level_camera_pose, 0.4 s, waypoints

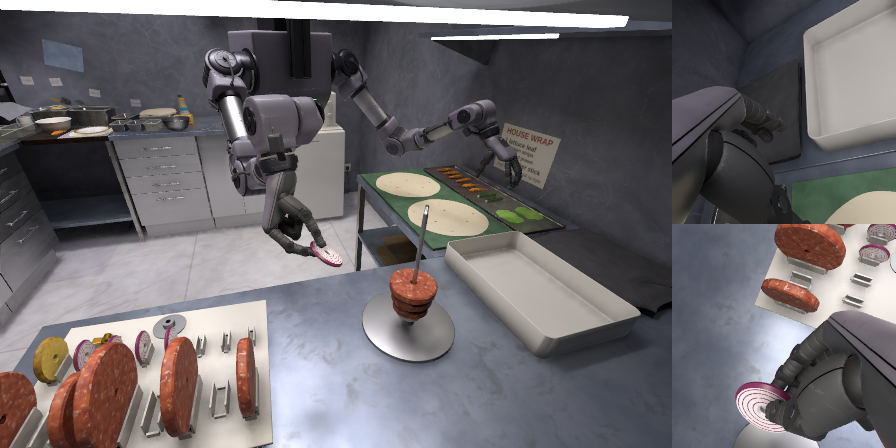R -33 300 448, 74 63 -23, -67 72 -20, 3, tips 16 37 124, 21 56 125, 5 54 126, -12 43 56, -28 41 51. L 525 383 970, 0 100 0, -63 0 78, 96, tips 15 12 123, 26 -105 124, 5 -106 125, -16 -106 122, -40 -102 103. Base. Camera 590, 0 50 87, 100 -1 0
R492575362574563477433572480003t500500500i500500500m500500500r500500500l500500500 L631596492500600500437500578096t500500500i500500500m500500500r500500500l500500500 B500500500

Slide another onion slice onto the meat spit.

R519564374595532498468594490000t501513495i500494498m500493497
